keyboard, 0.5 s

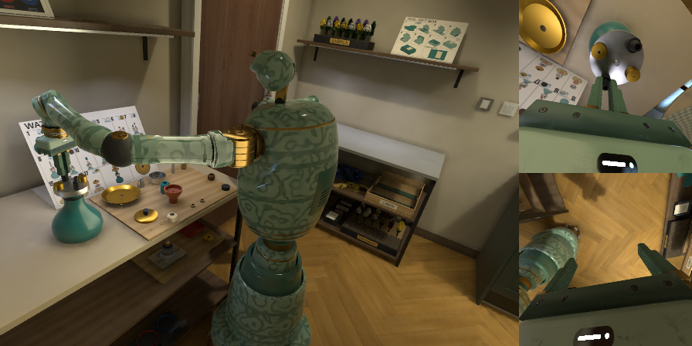R 327 542 1560, 0 100 0, 54 0 84, 110. L -568 495 855, 1 100 0, -23 0 -97, 12. Base. Camera 716, 6 44 89, 99 -13 0

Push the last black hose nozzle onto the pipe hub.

L> r3 z14
